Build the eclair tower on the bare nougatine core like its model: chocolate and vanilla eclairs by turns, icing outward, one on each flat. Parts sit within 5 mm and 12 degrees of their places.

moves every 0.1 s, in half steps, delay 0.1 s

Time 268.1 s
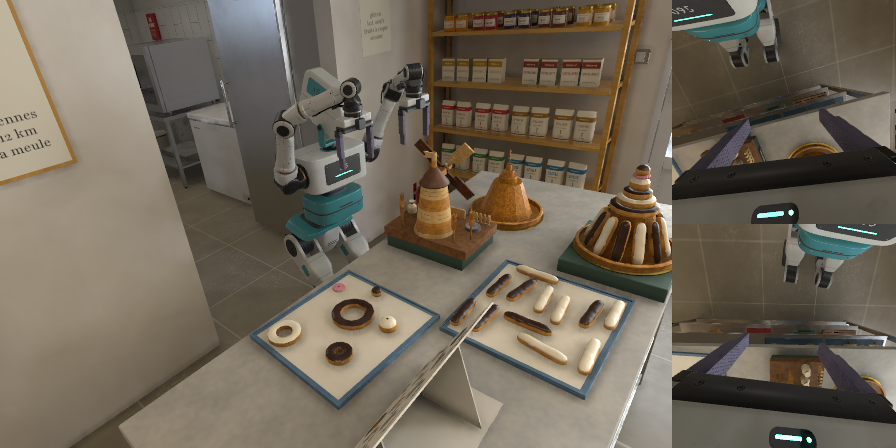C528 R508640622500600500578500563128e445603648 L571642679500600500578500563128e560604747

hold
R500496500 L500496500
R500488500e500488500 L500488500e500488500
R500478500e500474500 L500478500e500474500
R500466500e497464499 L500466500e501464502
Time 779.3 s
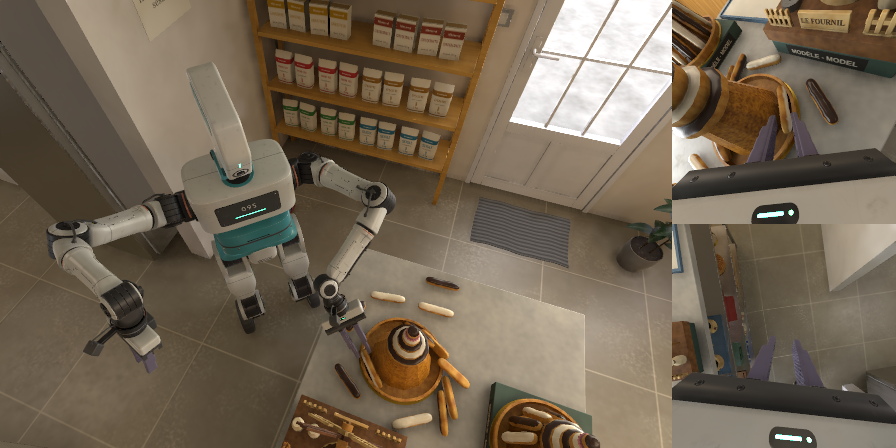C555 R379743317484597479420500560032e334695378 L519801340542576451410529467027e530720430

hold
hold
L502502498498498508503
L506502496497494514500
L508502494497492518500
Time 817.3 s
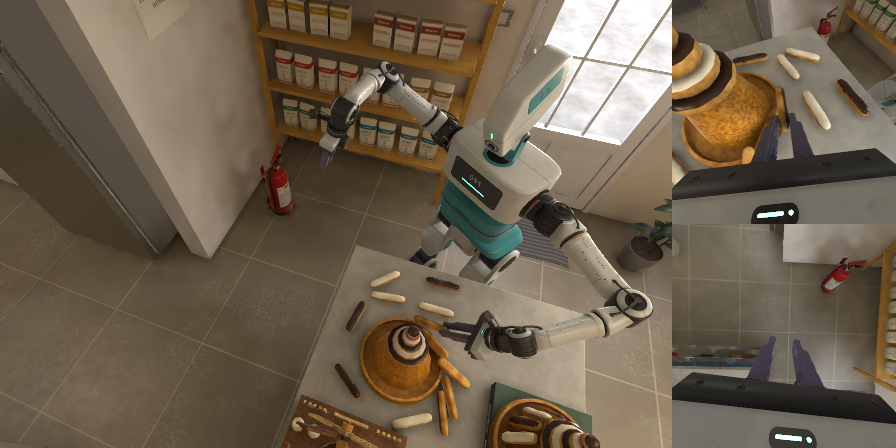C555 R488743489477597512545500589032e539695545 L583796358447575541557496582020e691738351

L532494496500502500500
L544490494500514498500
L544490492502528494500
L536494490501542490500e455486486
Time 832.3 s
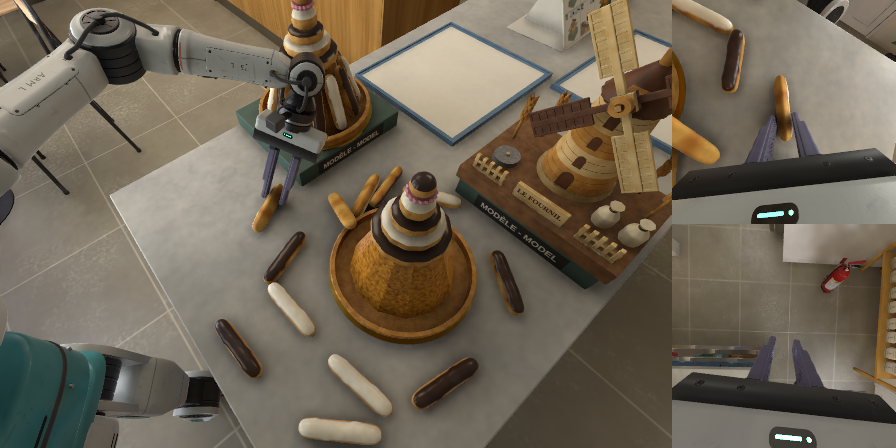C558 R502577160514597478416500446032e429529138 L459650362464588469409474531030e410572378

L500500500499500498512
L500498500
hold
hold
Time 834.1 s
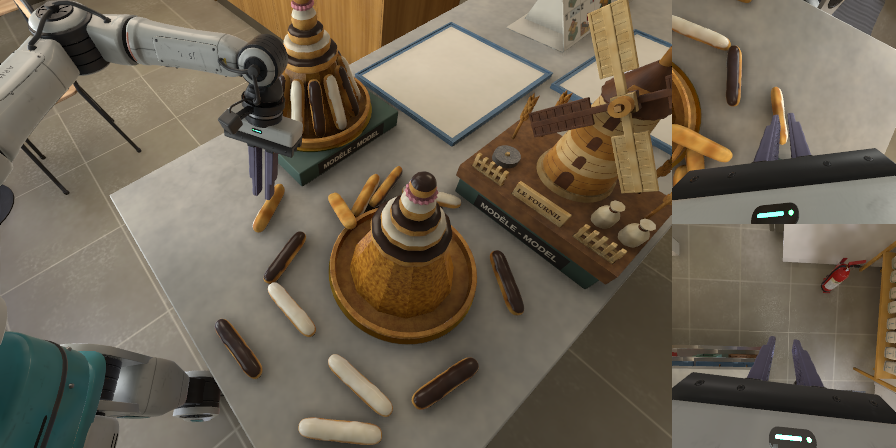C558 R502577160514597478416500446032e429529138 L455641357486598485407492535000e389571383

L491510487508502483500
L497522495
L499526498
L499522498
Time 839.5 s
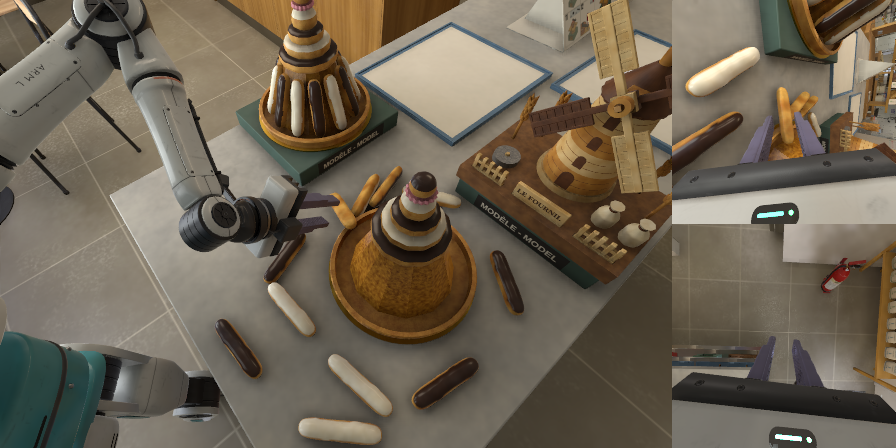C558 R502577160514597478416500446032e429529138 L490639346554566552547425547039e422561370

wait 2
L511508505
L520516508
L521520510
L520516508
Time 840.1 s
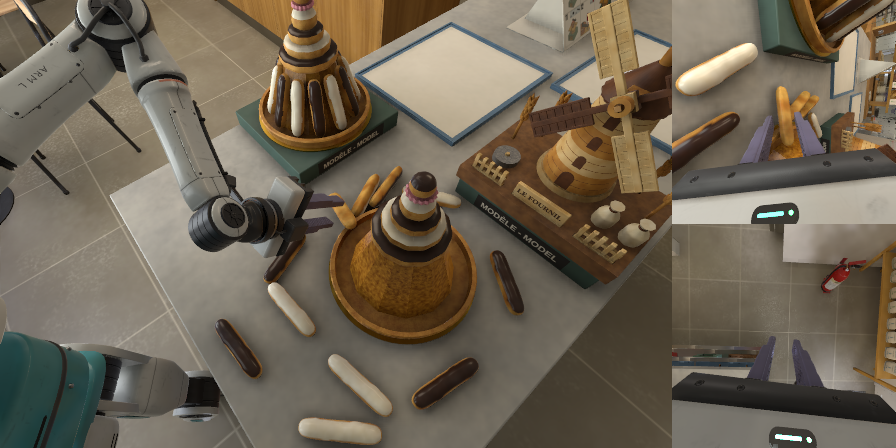C558 R502577160514597478416500446032e429529138 L493642347554567552547425547039e423562370

L516514506
L513514506
L511510505
L508506502498502501496
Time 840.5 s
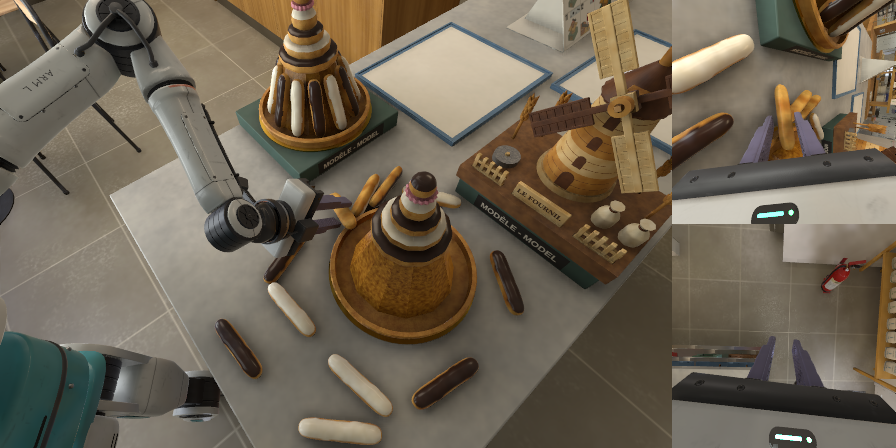C558 R502577160514597478416500446032e429529138 L496645349554566552547425547039e425563369

L506504501
L504502502
L501502502500500500496
hold
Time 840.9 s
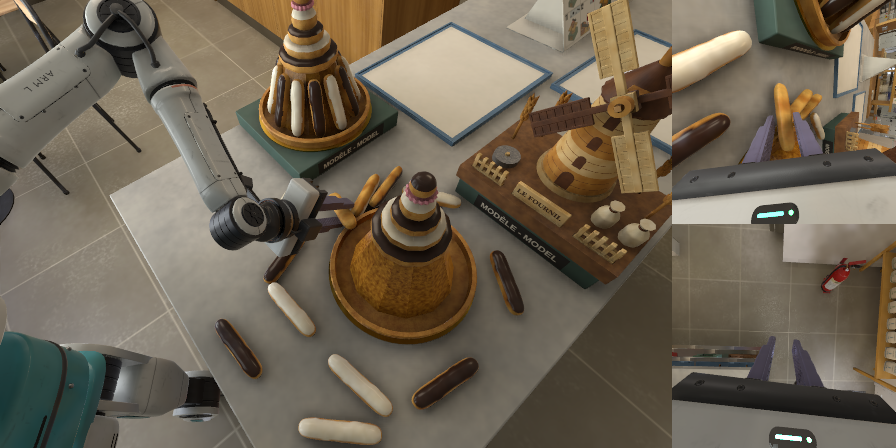C558 R502577160514597478416500446032e429529138 L497646349554567551547426547031e425563369

L500500500500500500496
hold
L500500500500500500496
hold
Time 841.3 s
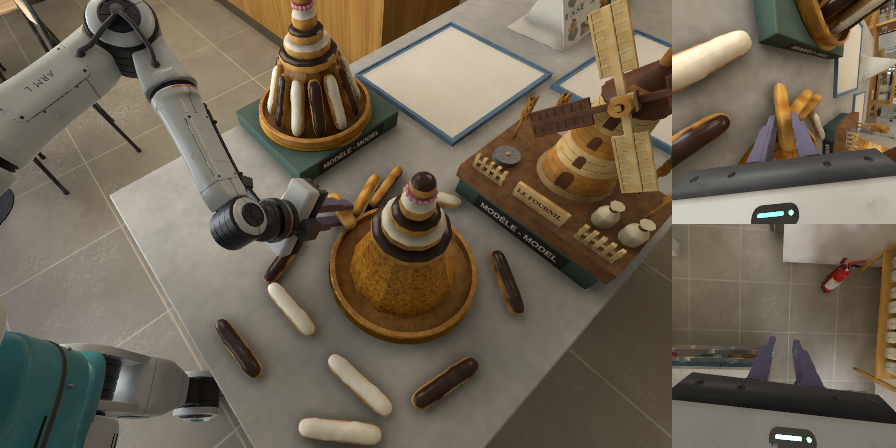C558 R502577160514597478416500446032e429529138 L497646349554567551547426547026e425563369

L499500498500500500496
L499498498
L500496500500500500496
L498492501
L497488499
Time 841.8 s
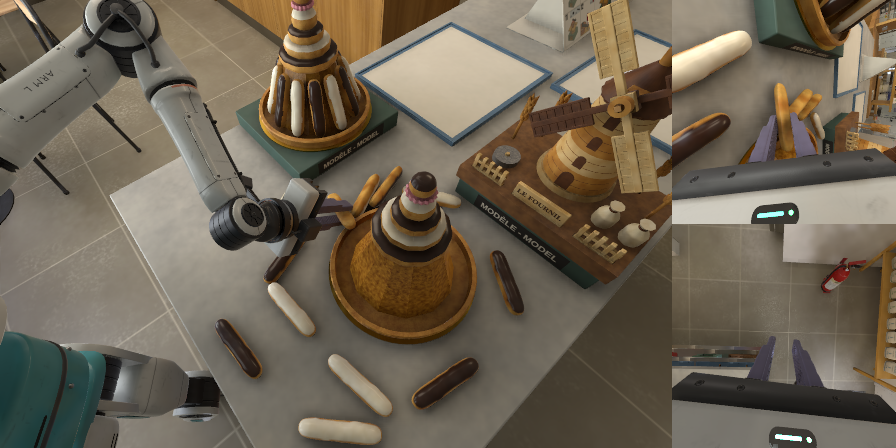C558 R502577160514597478416500446032e429529138 L497645349554567551548426547024e424563369

L493482500499500498496
L490478499
L484474498
L479472497
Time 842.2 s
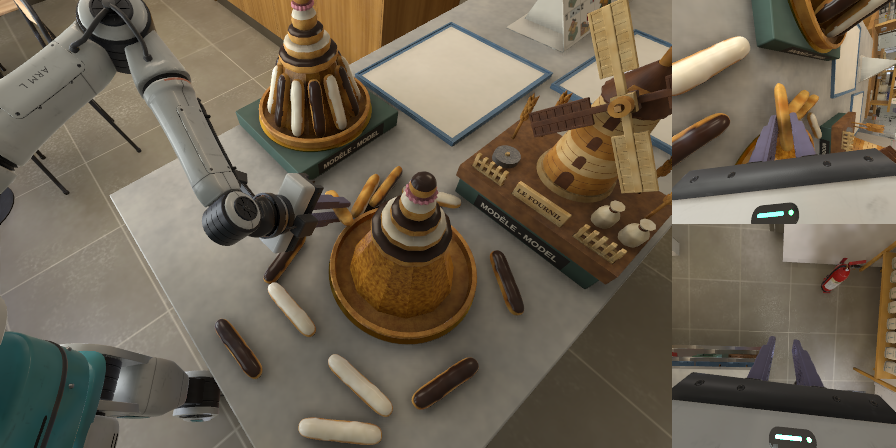C558 R502577160514597478416500446032e429529138 L495641349555567550547426548023e421562371

L475474495
L476476492
L484486494
L494496499503498501500
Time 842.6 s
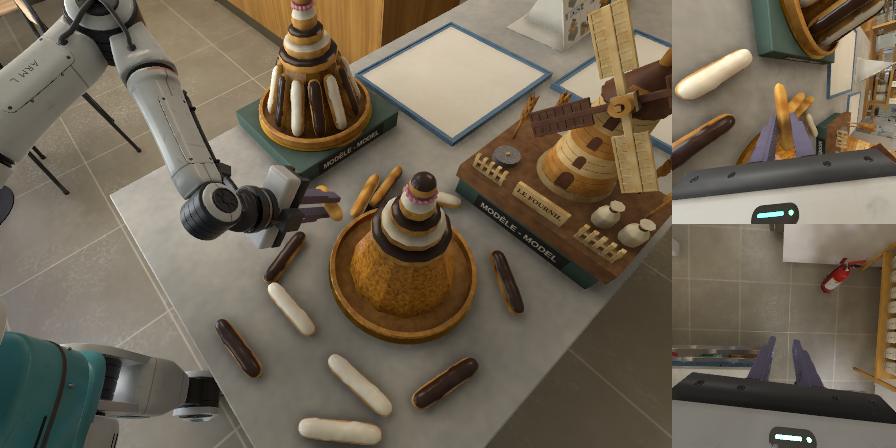C558 R502577160514597478416500446032e429529138 L490636347555567550547426548023e418560373

hold
L500502500500500500500
L500500500
hold
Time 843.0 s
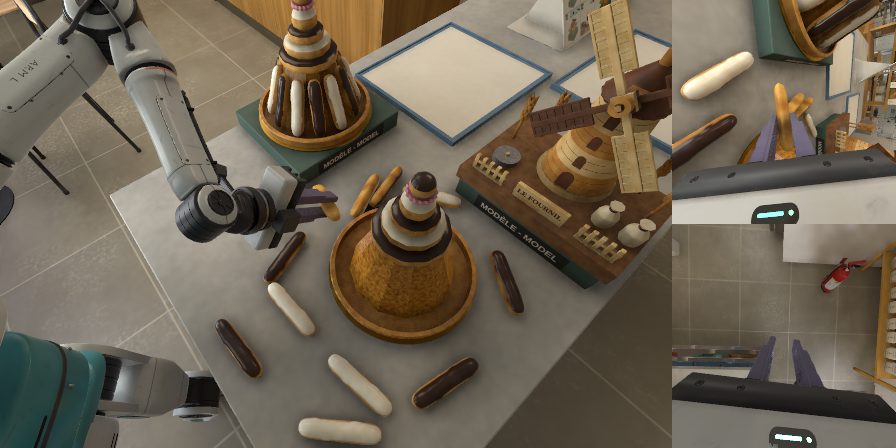C558 R502577160514597478416500446032e429529138 L490636347554567551547426548023e419560372

hold
hold
L486492493
L470484487499496503500
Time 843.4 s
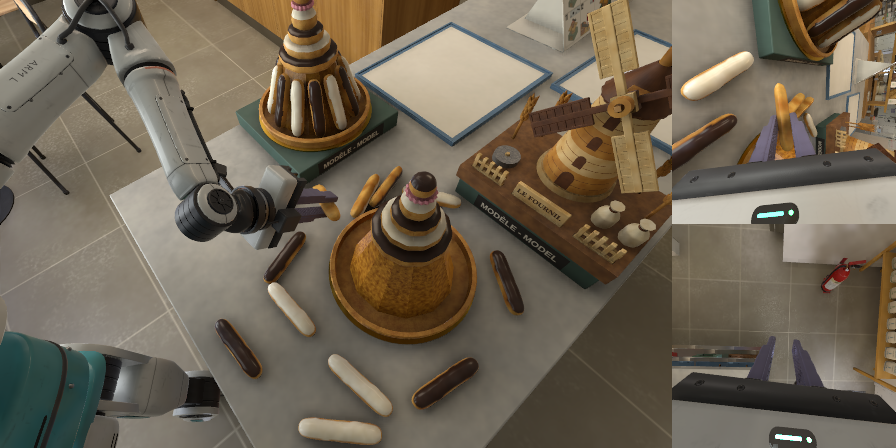C558 R502577160514597478416500446032e429529138 L489635347554567551547426548023e418560372

L456480488498484511500
L451480492497470521500
L450482497495454532500
L448482501492444539500
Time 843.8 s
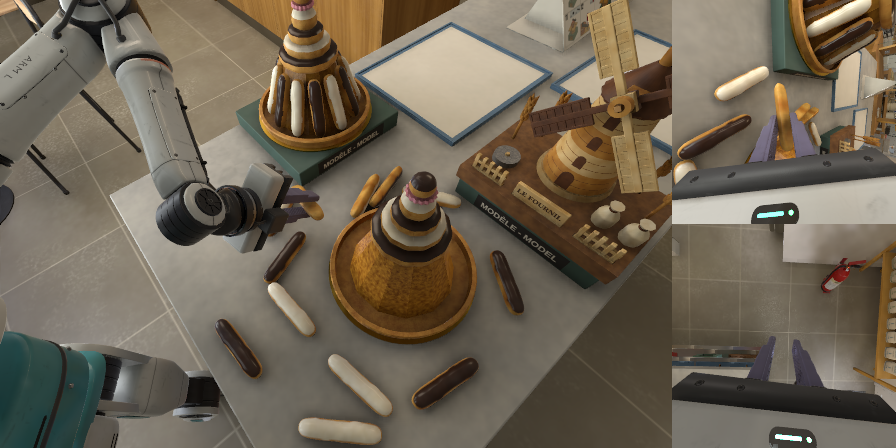C558 R502577160514597478416500446032e429529138 L479631345532575558546434559023e423556368

L450482500487438545500
L453484498484438549500
L457486493480442549500e534492468
L461490488474446548500e526488471
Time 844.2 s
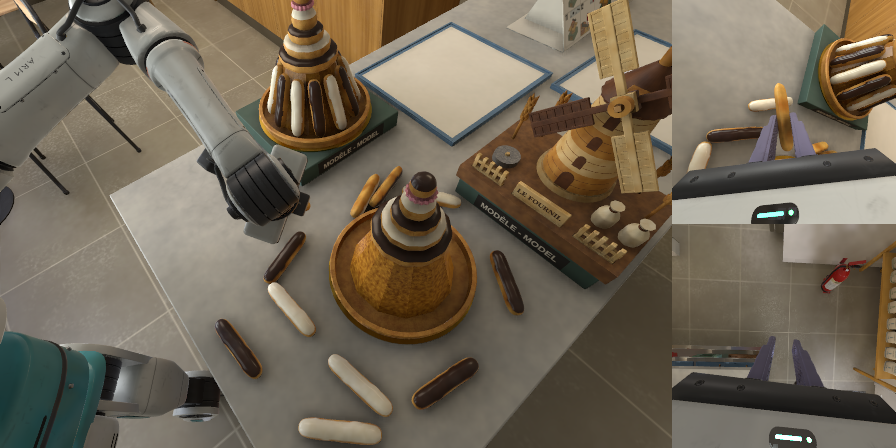C558 R502577160514597478416500446032e429529138 L468628345478583551532457584023e431554361

L461494480468448545500e518504483
L459502467460452538500
L451514451451456523500
L443522439445456508500
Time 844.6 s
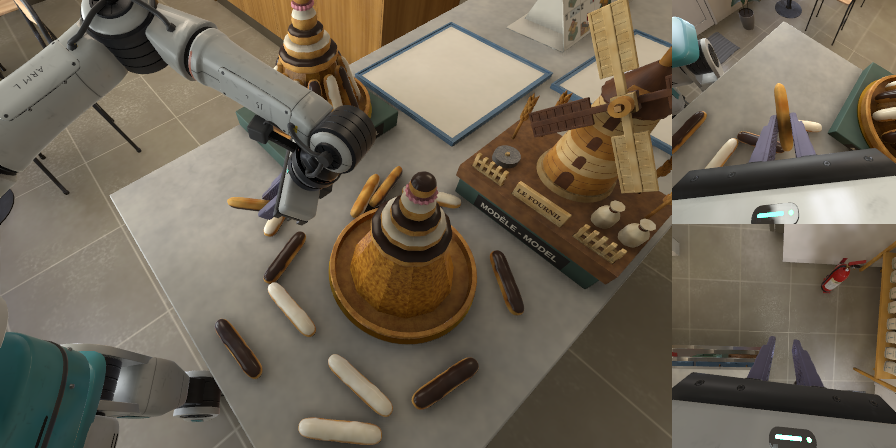C558 R502577160514597478416500446032e429529138 L459628337442581511506491599023e432558362

L439528433443456494500
L440530432444456484500
L445534435452458479500
L454538444461464478500
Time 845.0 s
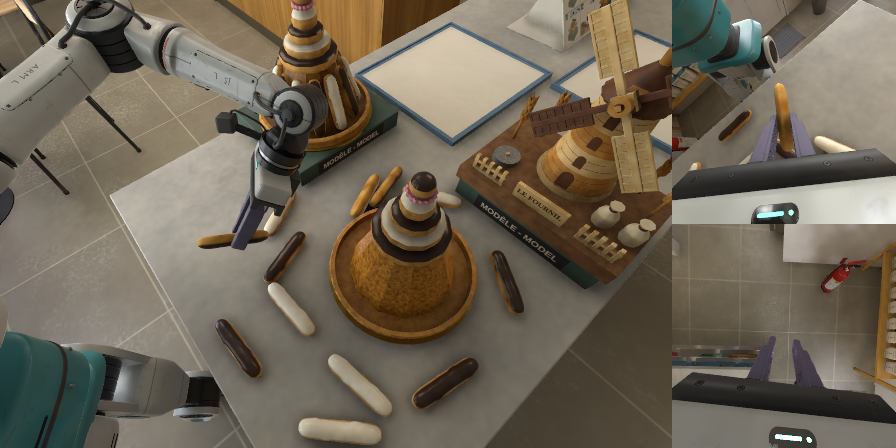C558 R502577160514597478416500446032e429529138 L447635323455580461476531592023e409567378

L466542460472474483500
L479544476482482488500
L491540489
L498532497499498498500
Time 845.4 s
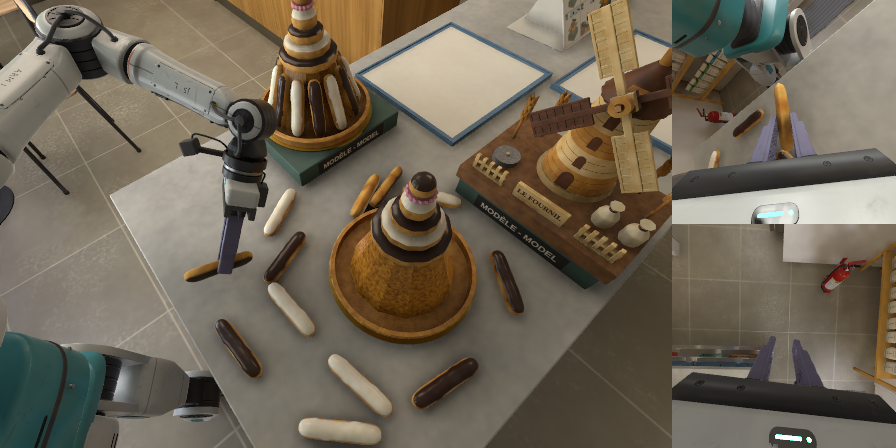C558 R502577160514597478416500446032e429529138 L441644317469577444467547582023e395572382

L500524500500500500500
L501520502
L501514502
L500506500
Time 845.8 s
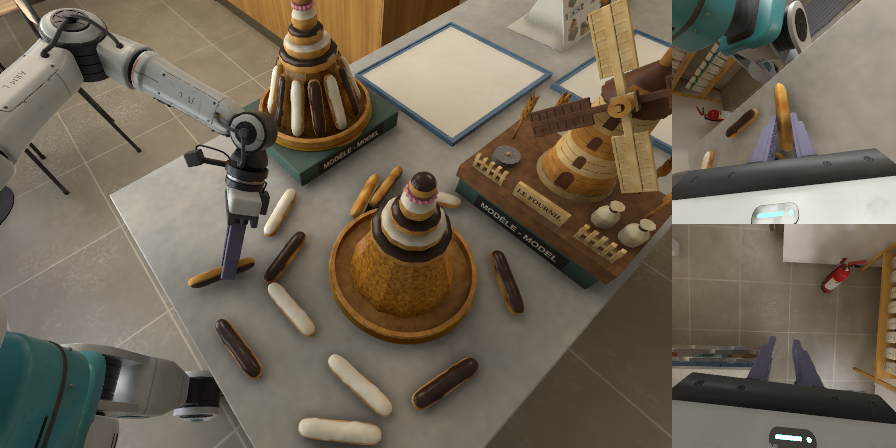C558 R502577160514597478416500446032e429529138 L441648317469577444467547582023e396573382

hold
L500500500
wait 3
L500500500500500500510
L500500500500500500507
hold
hold
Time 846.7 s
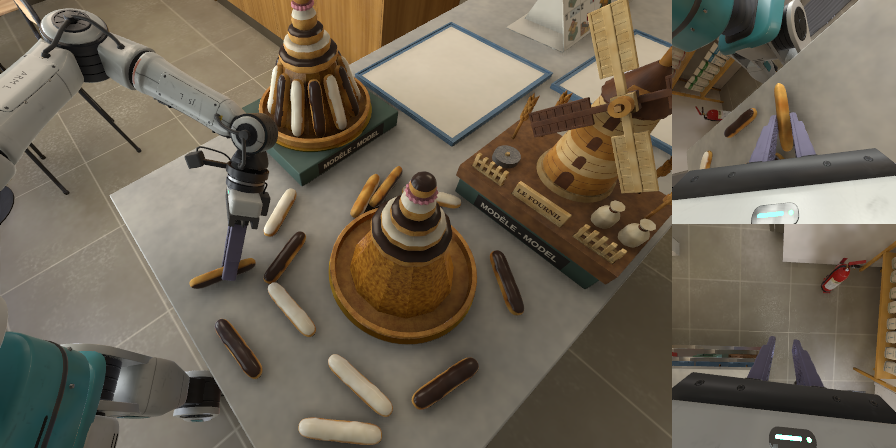C558 R502577160514597478416500446032e429529138 L441648317469577444467547582023e396573382

hold
hold
hold
hold
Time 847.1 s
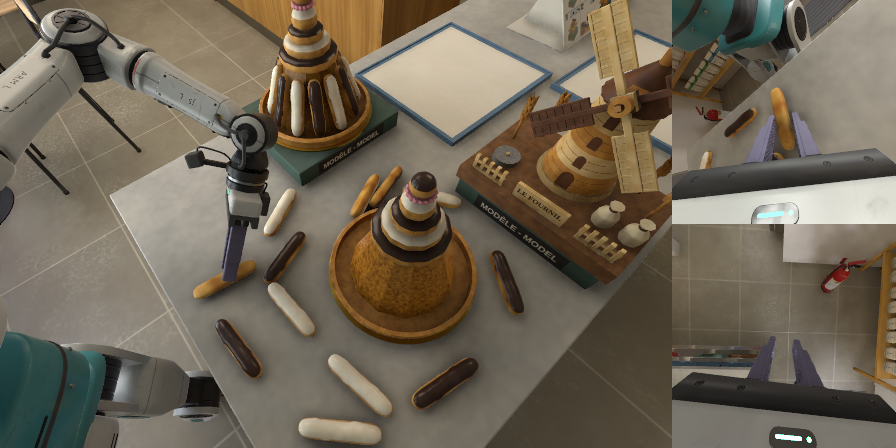C558 R502577160514597478416500446032e429529138 L441648317469577444467547582030e396573382

hold
hold
L500498500500500500510
L500496500
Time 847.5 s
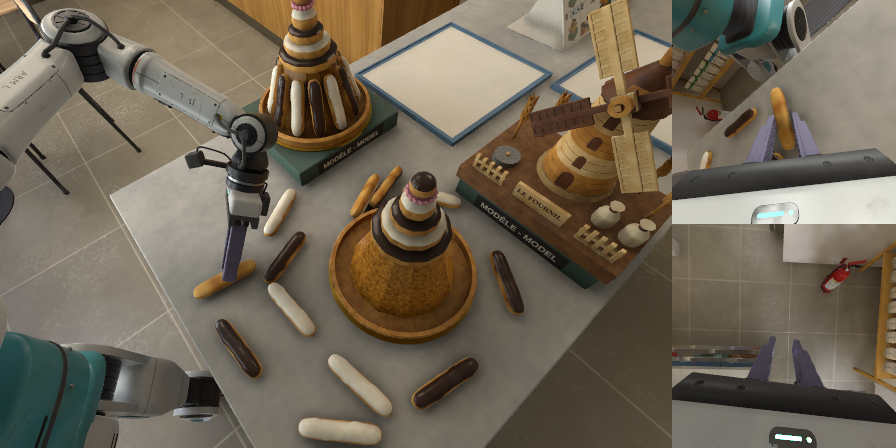C558 R502577160514597478416500446032e429529138 L441648317469577444467547582030e396573382

L500496500
hold
hold
hold
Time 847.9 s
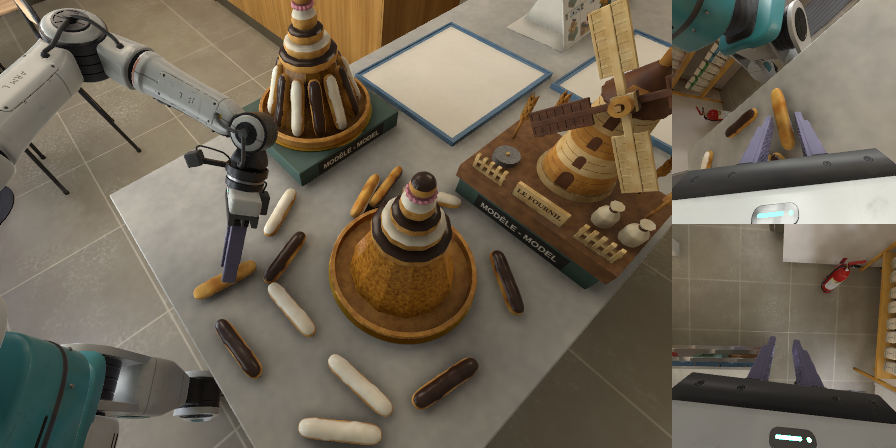C558 R502577160514597478416500446032e429529138 L441648317469577444467547582040e396573382

hold
L502482503
L504462507
L504446509506498501500
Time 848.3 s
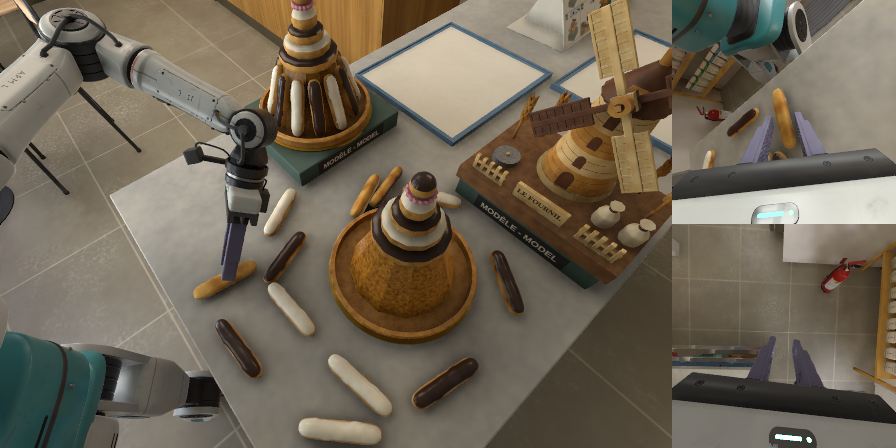C558 R502577160514597478416500446032e429529138 L442644318469577444467547582040e395573382

L502444506517494503504
L496472493532488505500
L488500482548482507500e524478493
L486502478552482506500
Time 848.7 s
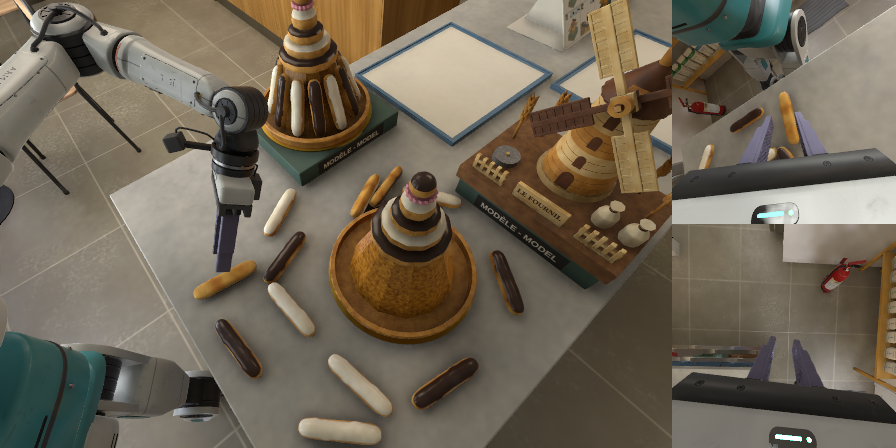C558 R502577160514597478416500446032e429529138 L441637317471587460459526587044e397569382

L485492481547486505500
L486508486532492505500
L489528491519494504500
L494526494508498502500
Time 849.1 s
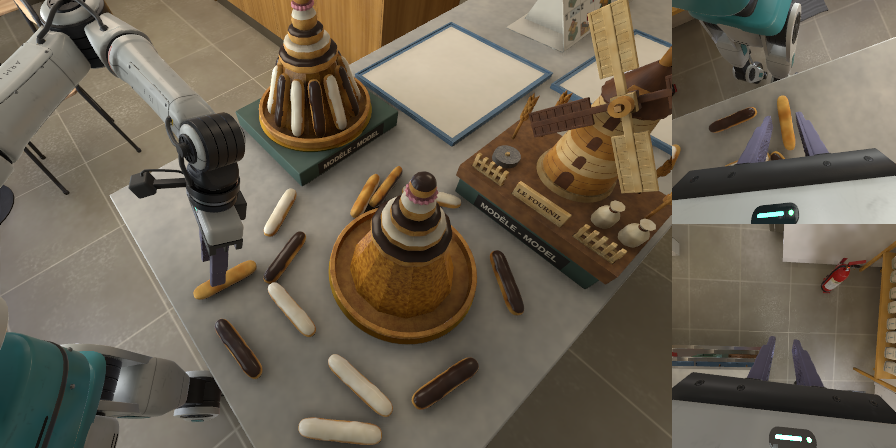C558 R502577160514597478416500446032e429529138 L438639314470594483452501588044e406565379

hold
hold
hold
hold
L499502503500496500500
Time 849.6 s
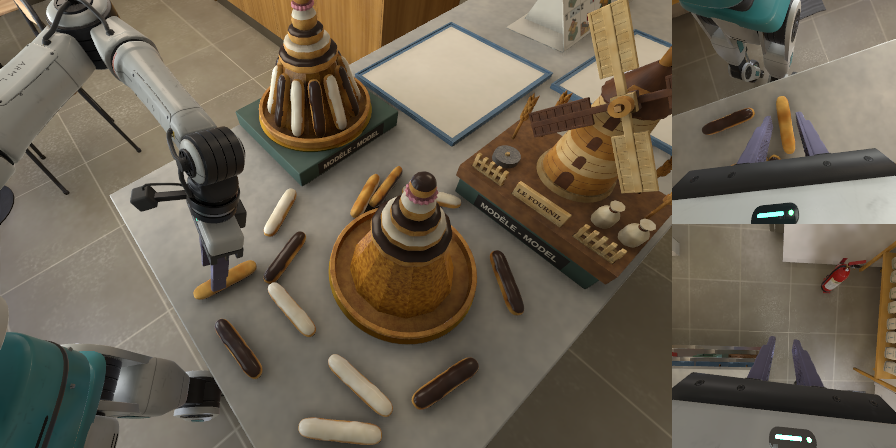C558 R502577160514597478416500446032e429529138 L438641314470594483452500588044e407565379

L498508504
L497522502500498500500
L500536500
L500540500
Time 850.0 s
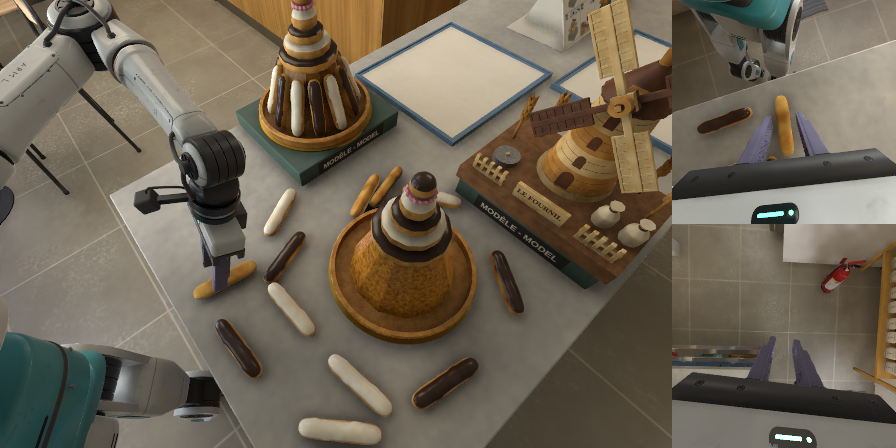C558 R502577160514597478416500446032e429529138 L438645314470594483450500587044e407567379

L499536503
L498524504
L499510506
L496500508
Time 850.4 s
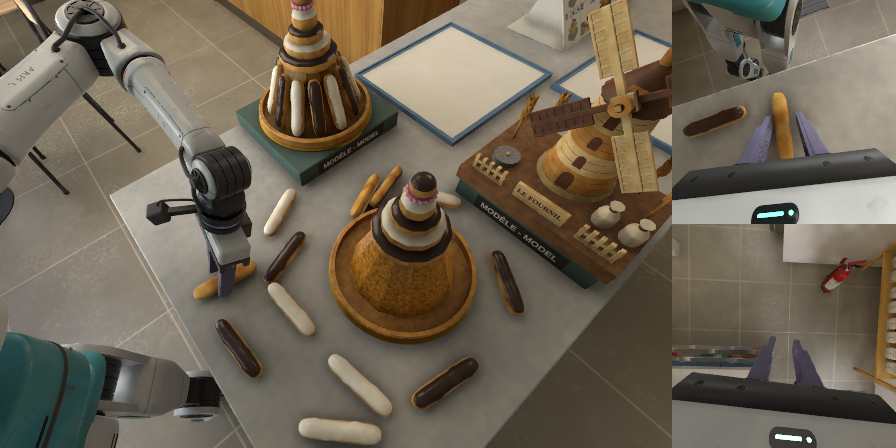C558 R502577160514597478416500446032e429529138 L437651315470594483450500587044e407569379

L494496509
L494492509
L496492508
L496492508
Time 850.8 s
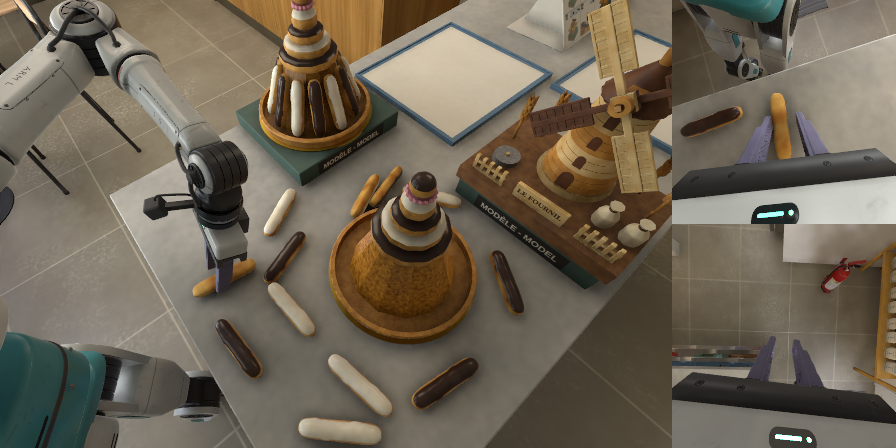C558 R502577160514597478416500446032e429529138 L436649317471594483450500587044e404569380

L496492508
L496492508
L496492508
L494494509
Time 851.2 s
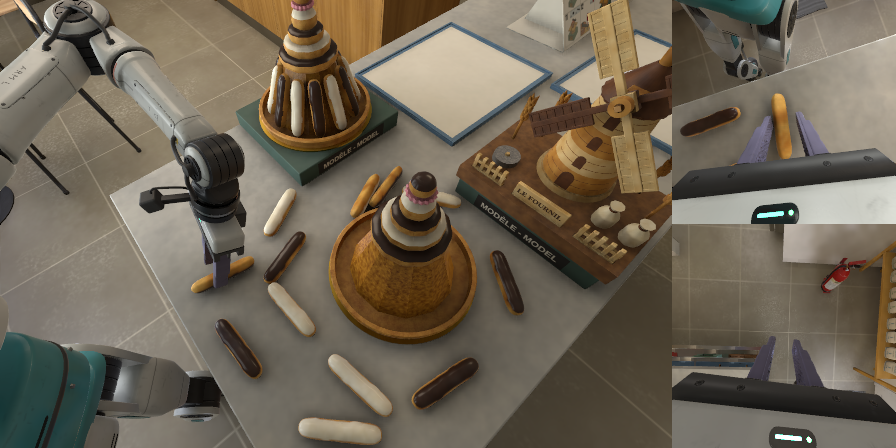C558 R502577160514597478416500446032e429529138 L435648318471594483450500587044e401569381

L493494512
L493494512
L493494512
L493494512
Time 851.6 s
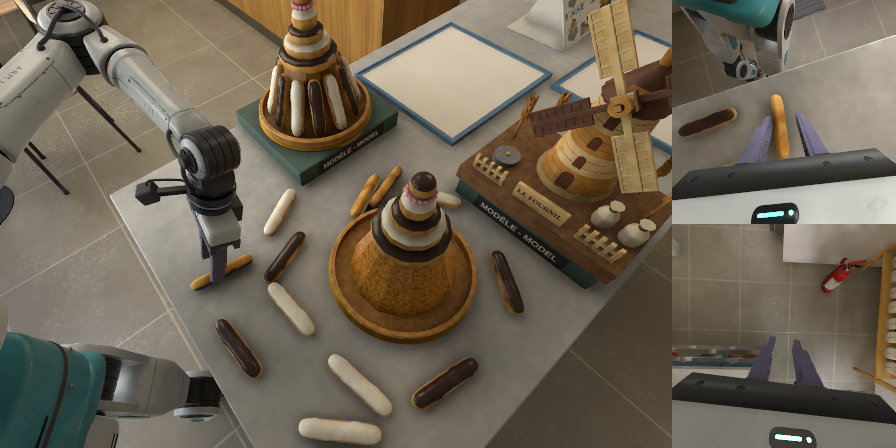C558 R502577160514597478416500446032e429529138 L434646321471594483450500587044e398570381

L493494512
L493496512
L492498513
L493498514
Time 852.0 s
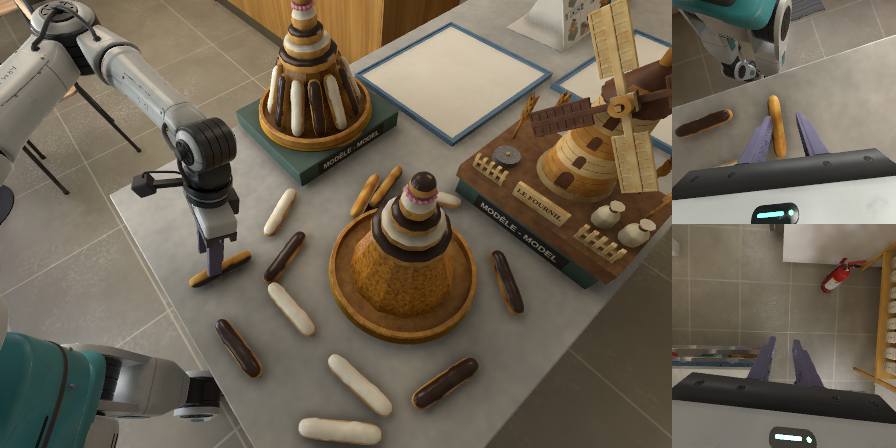C558 R502577160514597478416500446032e429529138 L432645324471594483450500587044e395570382

L493500514
L492502513
L492502513
L496496508
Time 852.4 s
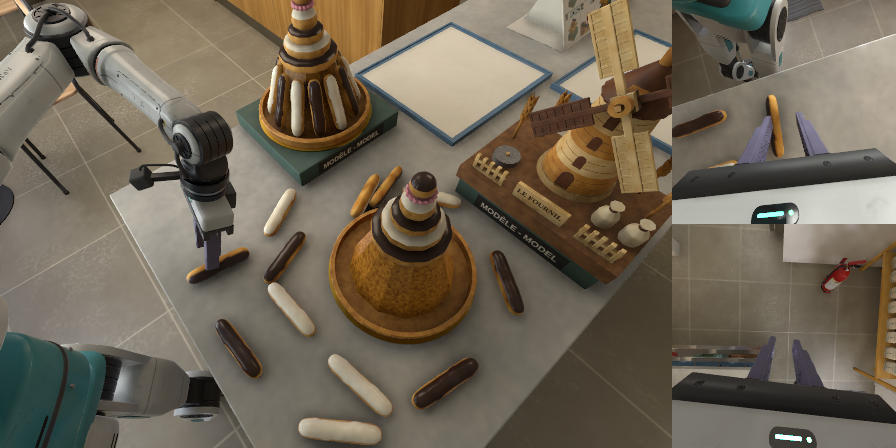C558 R502577160514597478416500446032e429529138 L430645326471594483450500587044e391571383

L499488503
L502480499
L502474496
L502472496
